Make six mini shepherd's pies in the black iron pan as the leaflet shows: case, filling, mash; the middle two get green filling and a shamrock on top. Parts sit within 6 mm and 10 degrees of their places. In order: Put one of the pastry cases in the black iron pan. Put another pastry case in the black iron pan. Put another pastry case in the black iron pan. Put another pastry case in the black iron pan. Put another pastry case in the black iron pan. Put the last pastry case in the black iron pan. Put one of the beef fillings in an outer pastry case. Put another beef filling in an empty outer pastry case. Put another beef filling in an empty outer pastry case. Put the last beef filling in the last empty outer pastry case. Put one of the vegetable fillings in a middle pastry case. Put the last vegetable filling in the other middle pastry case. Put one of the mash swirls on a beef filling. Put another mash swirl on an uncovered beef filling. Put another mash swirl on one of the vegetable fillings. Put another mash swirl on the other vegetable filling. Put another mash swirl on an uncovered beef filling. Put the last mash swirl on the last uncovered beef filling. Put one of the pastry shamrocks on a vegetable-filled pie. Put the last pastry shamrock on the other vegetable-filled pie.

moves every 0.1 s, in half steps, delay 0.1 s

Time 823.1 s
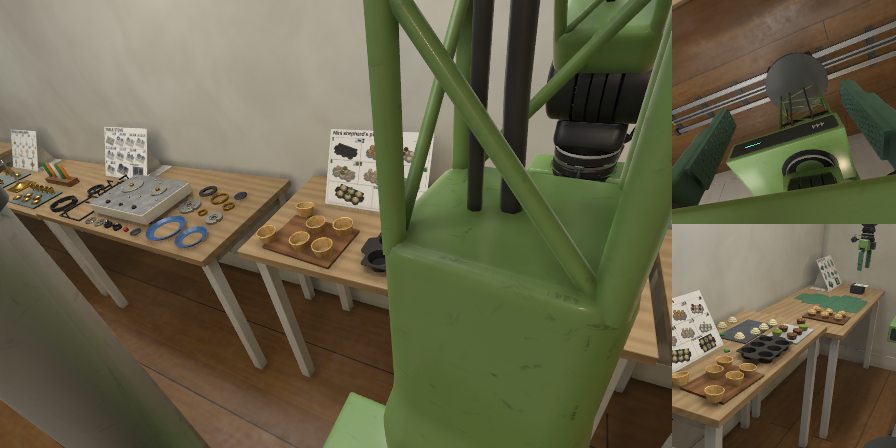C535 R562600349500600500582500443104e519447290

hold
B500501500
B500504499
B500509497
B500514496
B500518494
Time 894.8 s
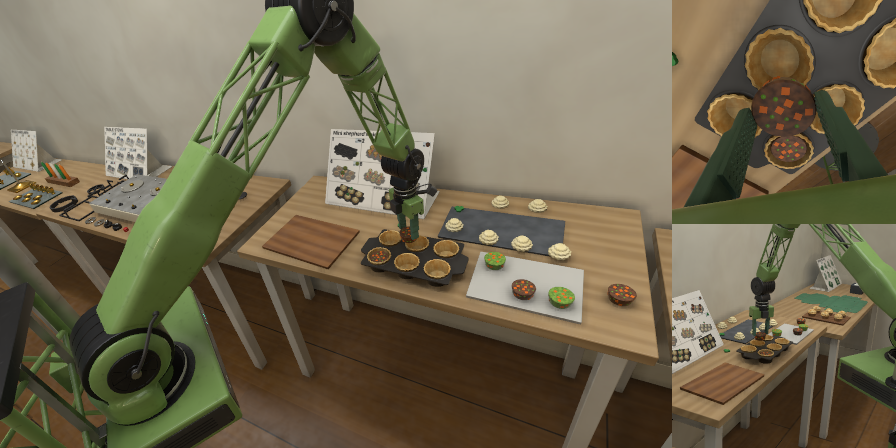C535 R518682482500600500543500410056e481516446

R439512558
R457518542
R477514522
R493506507
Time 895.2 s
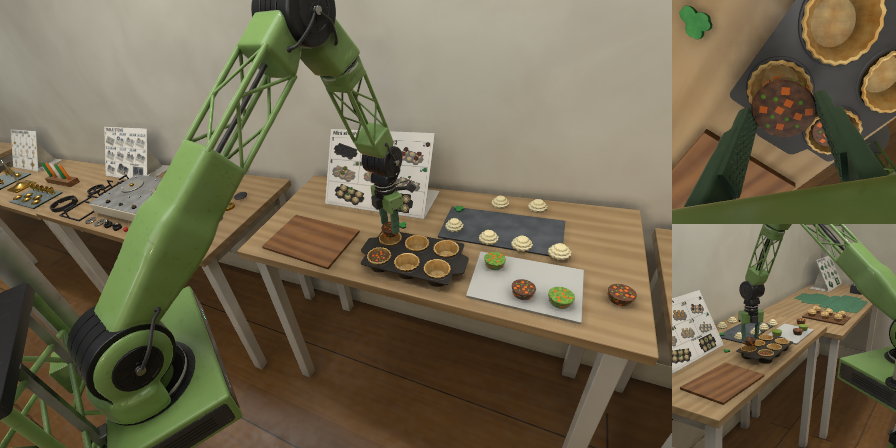C535 R508685491500600500543500410056e474518454

hold
hold
R500518500
R499534499
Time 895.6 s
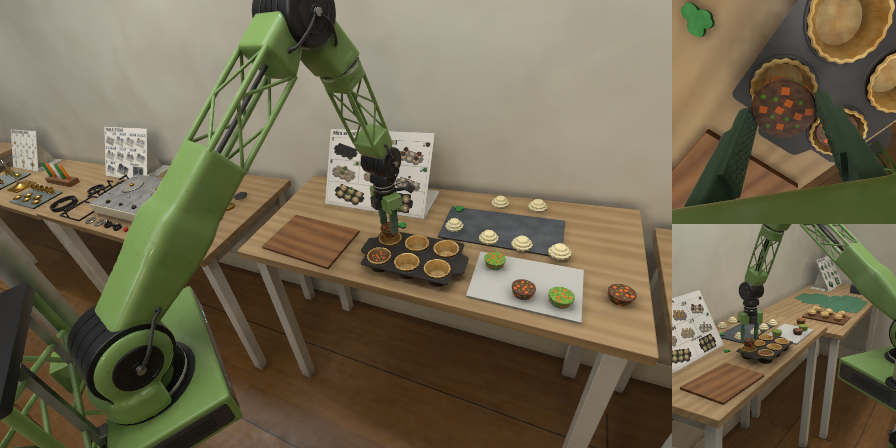C535 R508686491500600500543500410056e475519454

R500540500
R500530500
R500520500
R500514500
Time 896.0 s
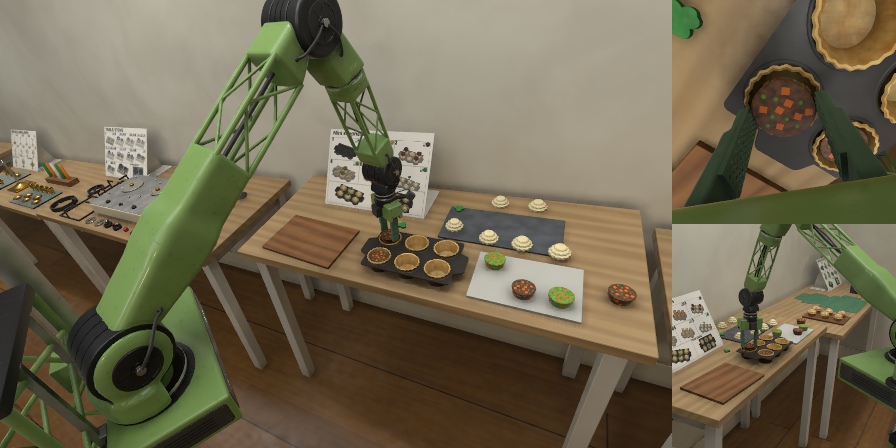C535 R508693491500600500543500410056e477524457

hold
R500502500
hold
hold
R500500500500500500514
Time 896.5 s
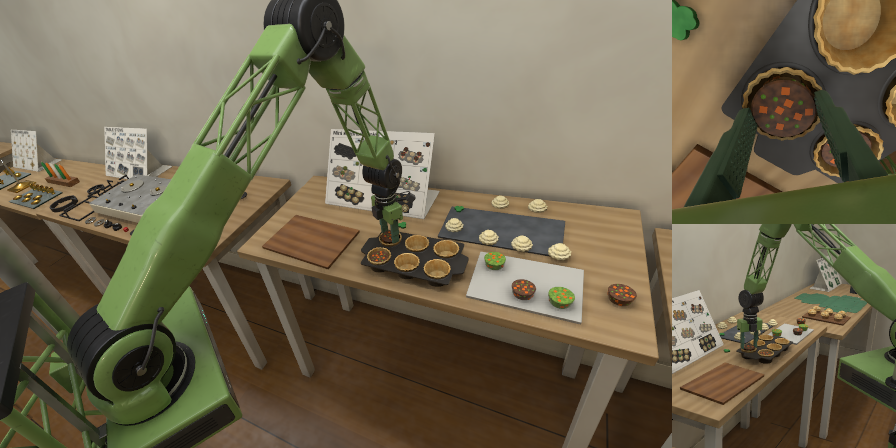C535 R508694491500600500543500410056e478525457

R500500500500500500507
hold
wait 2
R500498500
R501496499
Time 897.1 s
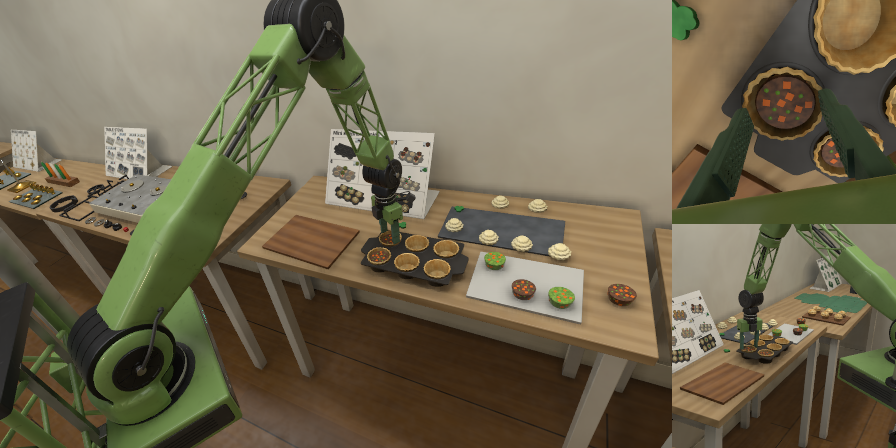C535 R508694491500600500543500410063e478525457

R515486487
R531476472
R556476451
R573486437
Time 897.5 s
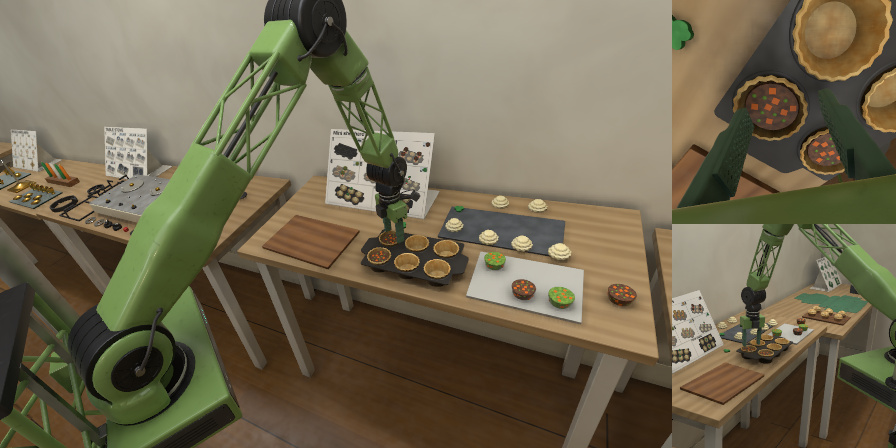C535 R515690486500600500543500410063e481522451

R583494429
R584496428
R584494428
R583496427
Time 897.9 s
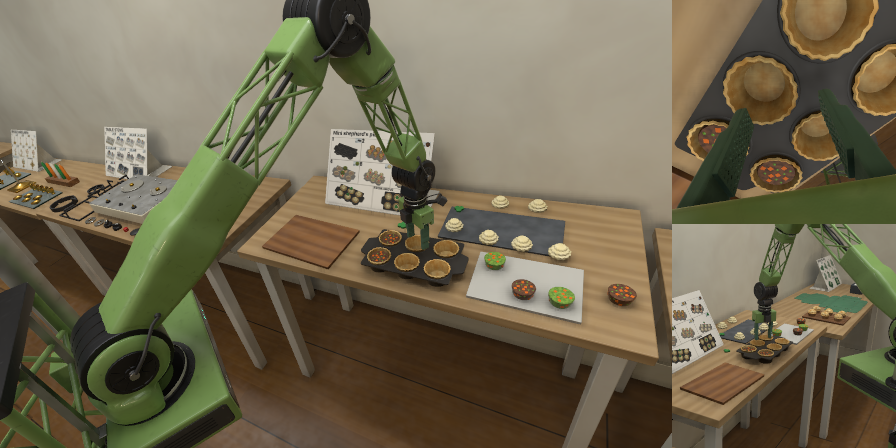C535 R533689470500600500543500410063e493522438

R582494428
R583494429
R584494428
R584496428
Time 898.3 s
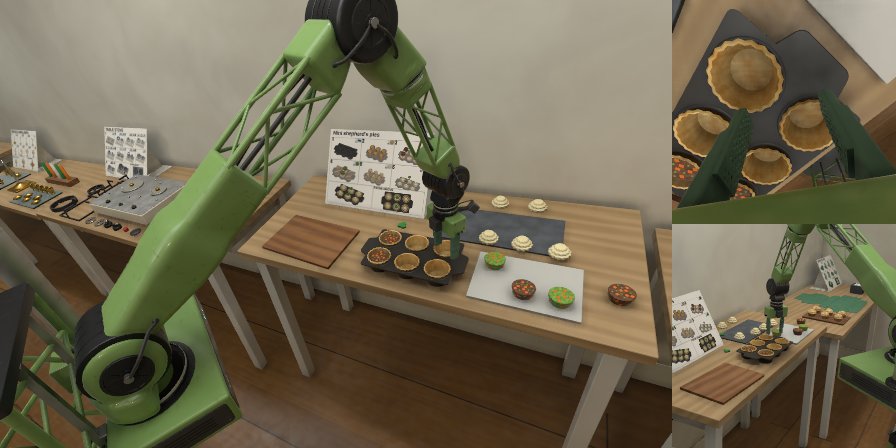C535 R551688455500600500543500410063e503523425

R582496428
R583494429
R583494427
R583496427
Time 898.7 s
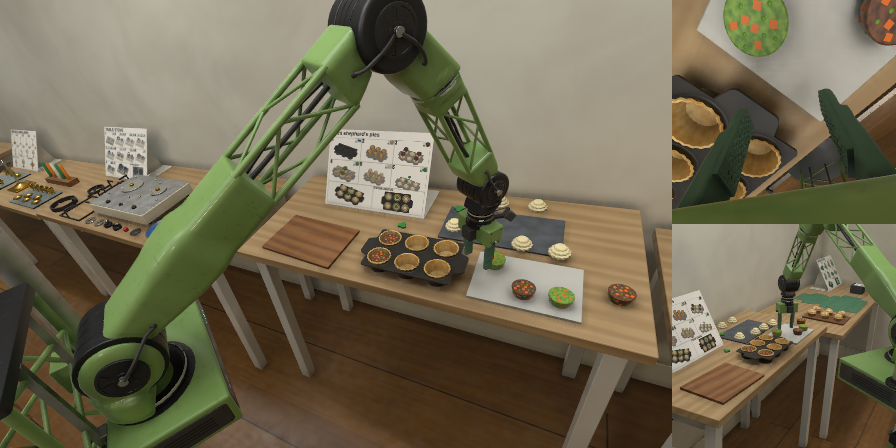C535 R569687439500600500543500410063e512526412

R583496429
R580498432
R567506444
R548518459
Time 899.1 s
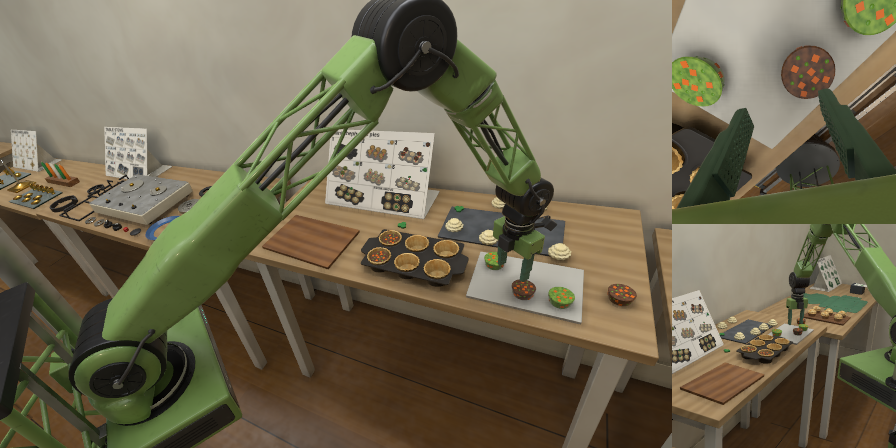C535 R585686425500600500543501410063e520531401

R524516479
hold
R500498500
hold
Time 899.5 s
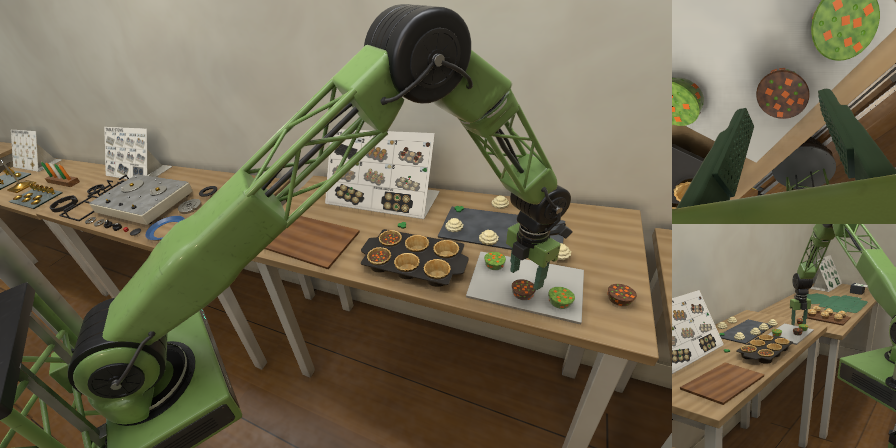C535 R588688422500600500543500410063e522533399

R500504500500500500509
R497518500
R496532502
R499536501
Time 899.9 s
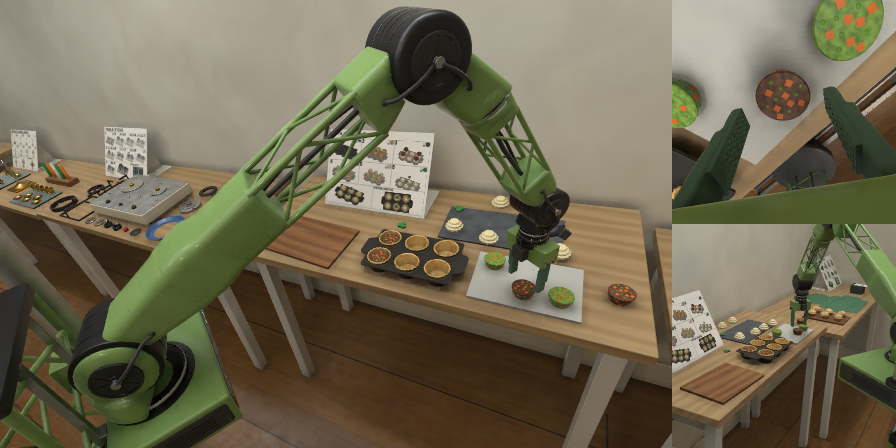C535 R588692422500600500543500410072e523536400

R499528501
R500520500
R500514500
R500508500
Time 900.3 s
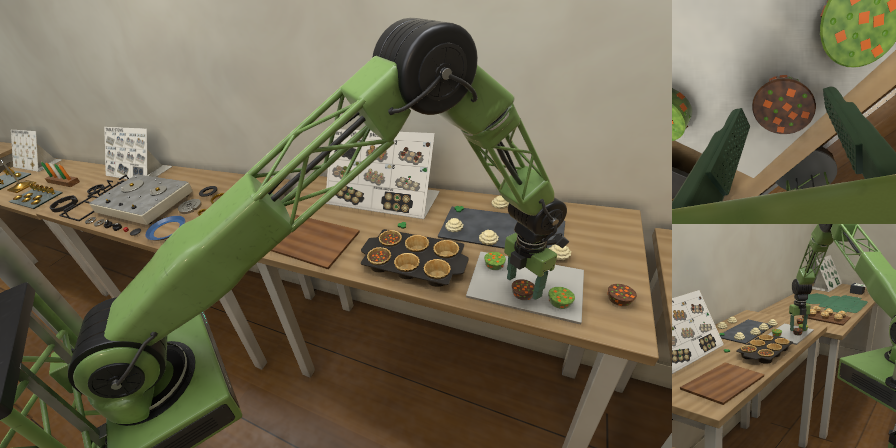C535 R588697423500600500543500410072e525539400

hold
hold
R500500500500500500477
hold
hold
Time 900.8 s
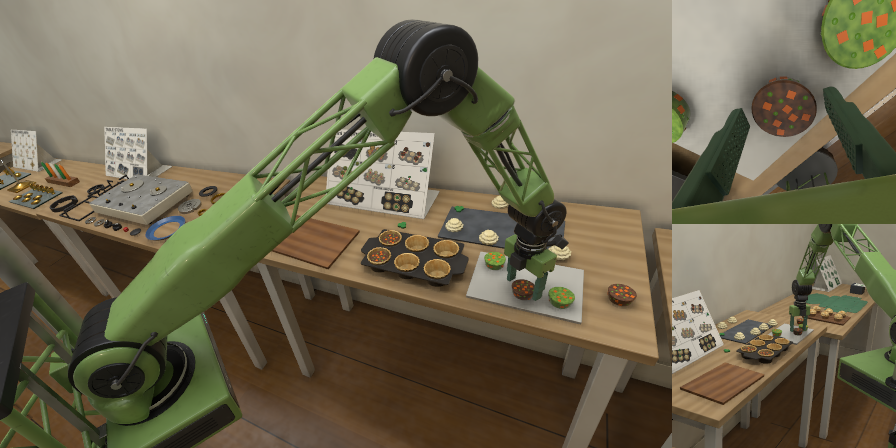C535 R588697423500600500543500410066e525539401

hold
hold
hold
R500496500500500500491
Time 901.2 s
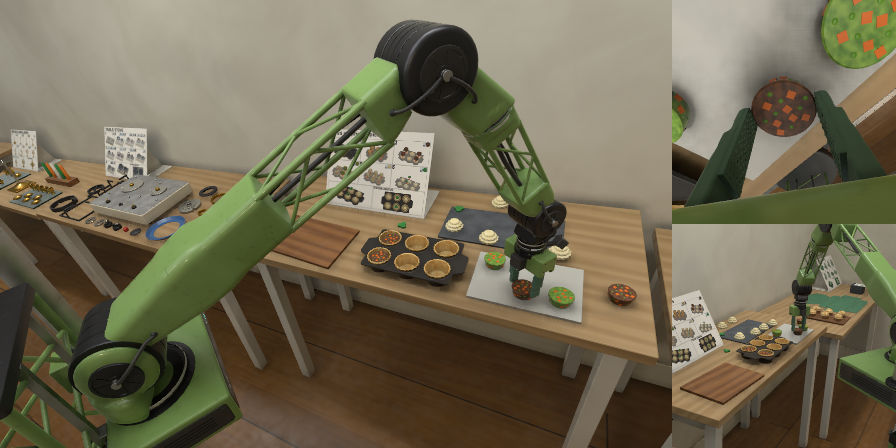C535 R588697423500600500543500410056e525539401

R497480503
R489462512
R471456535
R451460560
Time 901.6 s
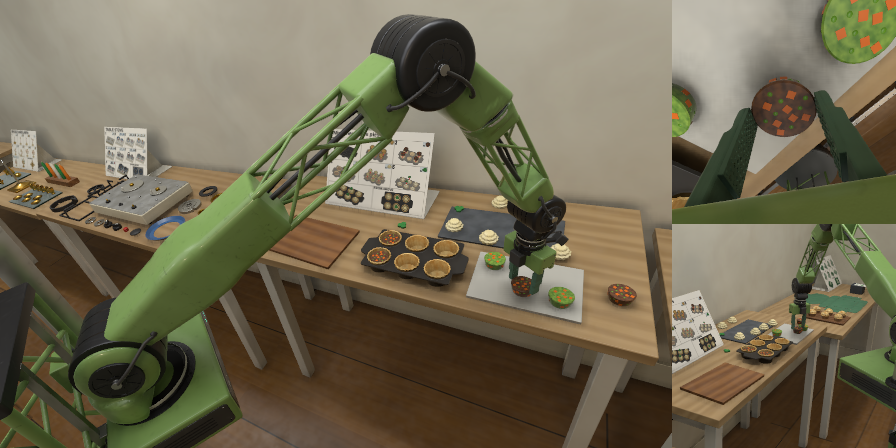C535 R586692424500600500543500410056e522534402

R438472574
R434480578
R433488577
R434488578
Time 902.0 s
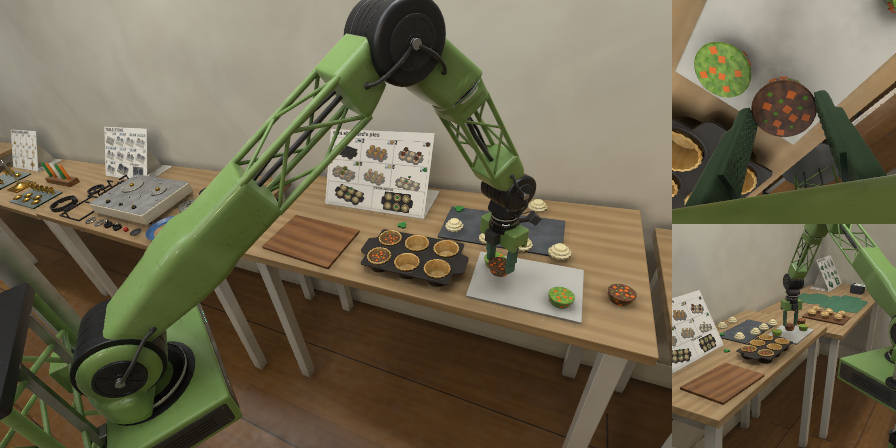C535 R573687440500600500543500410056e513528414

R434486578
R434488578
R433490577
R436490574
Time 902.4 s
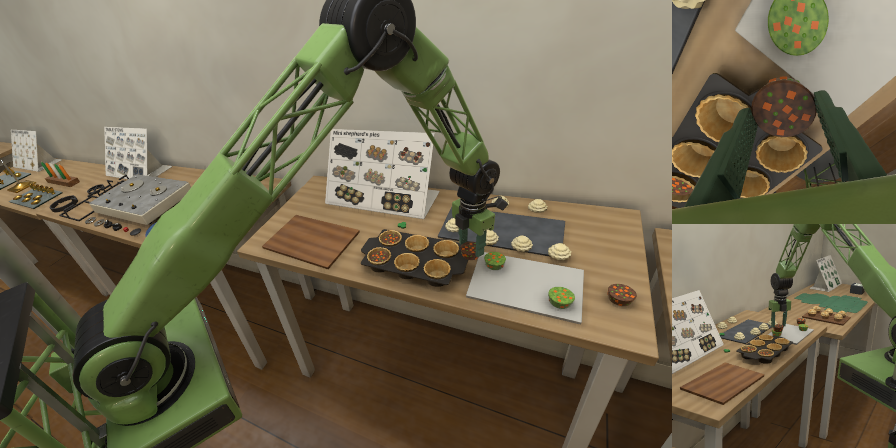C535 R559684457500600500543500410056e503524426

R449500562
R462512544
R480514522
R493504507
